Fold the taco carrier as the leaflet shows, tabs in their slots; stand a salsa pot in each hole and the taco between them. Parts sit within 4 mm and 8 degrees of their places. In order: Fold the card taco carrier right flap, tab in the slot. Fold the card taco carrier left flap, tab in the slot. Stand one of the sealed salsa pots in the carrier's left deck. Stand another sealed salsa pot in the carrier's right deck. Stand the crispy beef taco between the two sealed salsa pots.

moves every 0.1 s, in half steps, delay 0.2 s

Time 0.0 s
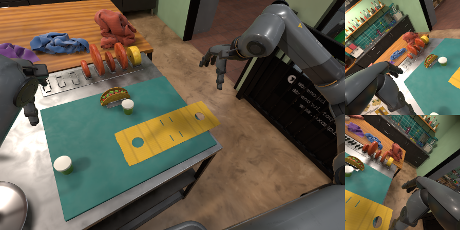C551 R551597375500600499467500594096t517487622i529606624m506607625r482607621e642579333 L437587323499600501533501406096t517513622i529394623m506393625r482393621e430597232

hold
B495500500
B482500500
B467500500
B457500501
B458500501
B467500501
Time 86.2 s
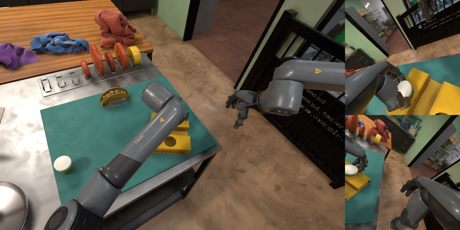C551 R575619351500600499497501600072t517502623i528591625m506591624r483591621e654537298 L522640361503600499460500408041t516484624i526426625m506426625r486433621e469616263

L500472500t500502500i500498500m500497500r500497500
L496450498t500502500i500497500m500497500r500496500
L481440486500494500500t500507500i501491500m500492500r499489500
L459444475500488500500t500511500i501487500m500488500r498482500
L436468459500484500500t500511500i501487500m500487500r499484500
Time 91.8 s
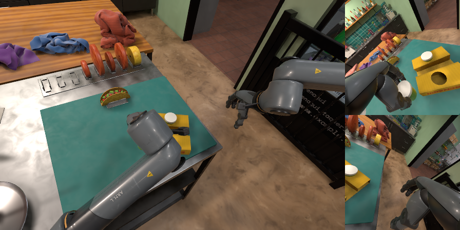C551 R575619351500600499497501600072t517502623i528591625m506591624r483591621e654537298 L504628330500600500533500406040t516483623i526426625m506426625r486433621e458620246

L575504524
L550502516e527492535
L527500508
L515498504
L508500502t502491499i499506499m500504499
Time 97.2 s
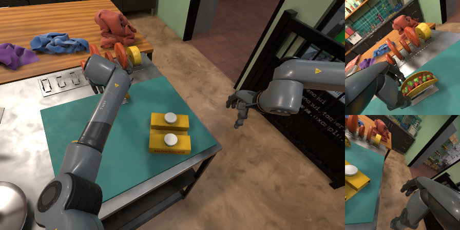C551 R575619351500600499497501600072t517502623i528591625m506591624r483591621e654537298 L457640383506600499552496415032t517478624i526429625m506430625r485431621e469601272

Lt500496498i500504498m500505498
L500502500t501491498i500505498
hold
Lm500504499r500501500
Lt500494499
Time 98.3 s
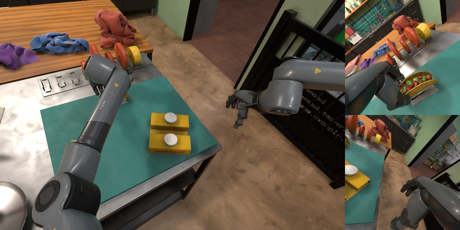C551 R575619351500600499497501600072t517502623i528591625m506591624r483591621e654537298 L457634384506600500552496415030t517478623i525431625m506431624r486437621e468599272

L537438479500510500500t500492499i500504499
L564466463499518498500t500491498i500505498
L580488450499522498500t501490498m500504499e475528467
L587500447499524498500i500505499
L589506446499524498500
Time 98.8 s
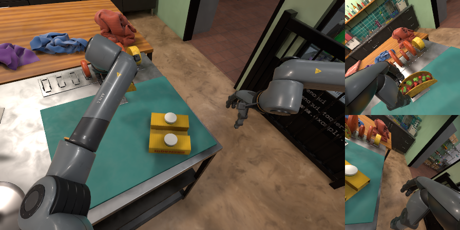C551 R575619351500600499497501600072t517502623i528591625m506591624r483591621e654537298 L469620376506600499542497409030t517478623i525432624m506431624r486437621e463599268

L590508448499524498500
L590508448499524498500
L589508446497524499500
L589506446497524499500
L590506448499524498500
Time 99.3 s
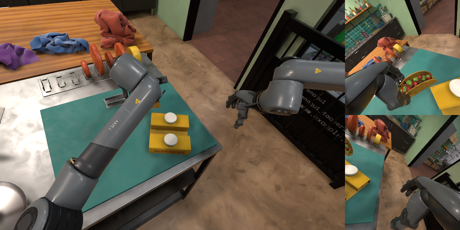C551 R575619351500600499497501600072t517502623i528591625m506591624r483591621e654537298 L493622361505600498521497402030t517477623i525431625m506431624r486437621e461608261

L580506454499522498500
L566506462499518498500e502510496
L547504473499512498500
L527500483500508500500
L516500491
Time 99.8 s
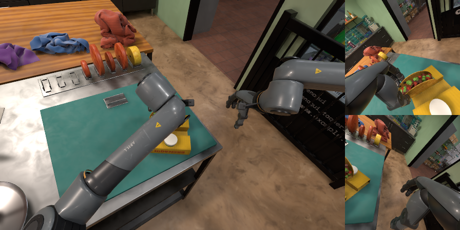C551 R575619351500600499497501600072t517502623i528591625m506591624r483591621e654537298 L512623350505600497504497400030t517477623i525431625m506431624r486437621e462612259

L508502494499502498500
L503500498
hold
hold
hold
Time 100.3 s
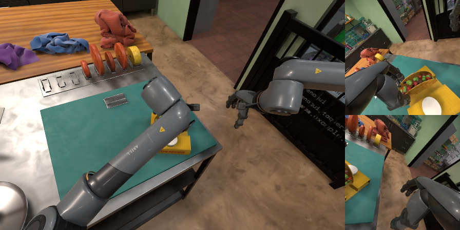C551 R575619351500600499497501600072t517502623i528591625m506591624r483591621e654537298 L514624349505600496501496400030t517477623i525431625m506431624r486437621e462613259

L499518498
L499538498
L499548498500498500500
L500548500
L500550500
L500544500
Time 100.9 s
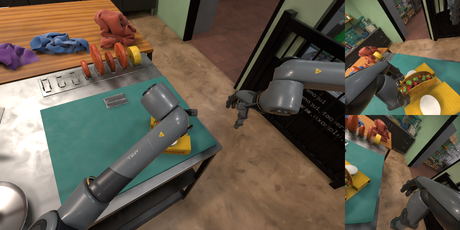C551 R575619351500600499497501600072t517502623i528591625m506591624r483591621e654537298 L514632349505600496502496400030t517477623i525431625m506431624r486437621e463616256

L500534500
L498520501
L498510501
hold
hold
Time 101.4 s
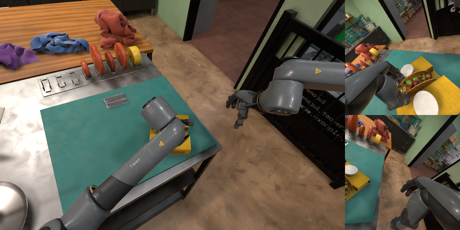C551 R575619351500600499497501600072t517502623i528591625m506591624r483591621e654537298 L514640349505600497502496400029t517477623i525431625m506431624r486437621e463619254

hold
Lt500495499i500502499m500502499
L500502500t500499500i500499500m500500501
L500500500t500501500m500499500r500499500
L500494500t500501500i500498500m500498500r500498500
L500476500t500502500i500497500m500497500r500497500
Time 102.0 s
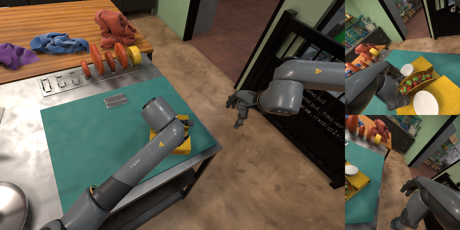C551 R575619351500600499497501600072t517502623i528591625m506591624r483591621e654537298 L514640349505600497502497400031t517479624i526431625m506431624r486437621e463619254

L499450498t500502500i500497500m500497500r500496500
L489430495t500504500i500496500m500496500r500496500
L474424491t500502500i500496500m500496500r499492500
L447434483r499491500
L424448475t500499500i500499500
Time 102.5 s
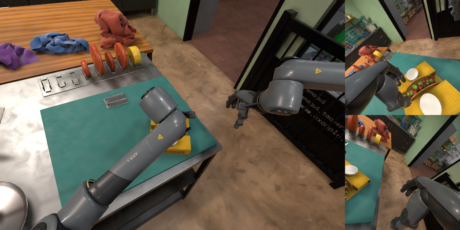C551 R575619351500600499497501600072t517502623i528591625m506591624r483591621e654537298 L511627348505600497502497400040t517483623i526426625m506426624r485431621e461615257

L420462472r500497500e458480463
L433470476
L451478482
L469486490
hold
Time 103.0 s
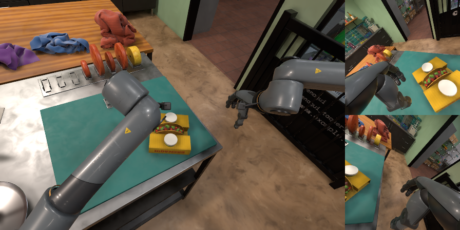C551 R575619351500600499497501600072t517502623i528591625m506591624r483591621e654537298 L493617342506600497502497400041t517482623i526425625m506425624r485424621e452610249

L497498499
hold
hold
hold
hold
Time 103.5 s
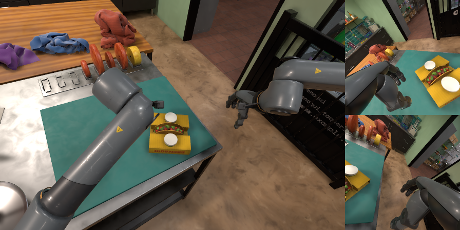C551 R575619351500600499497501600072t517502623i528591625m506591624r483591621e654537298 L491616341505600496502496400041t517482623i526425625m506425624r485424621e451610248

hold
hold
hold
hold
hold
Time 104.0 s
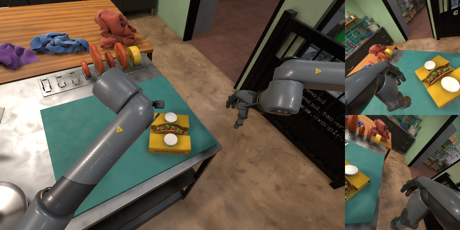C551 R575619351500600499497501600072t517502623i528591625m506591624r483591621e654537298 L491616341505600496502496400041t517482623i526425625m506425624r485424621e451610248

done
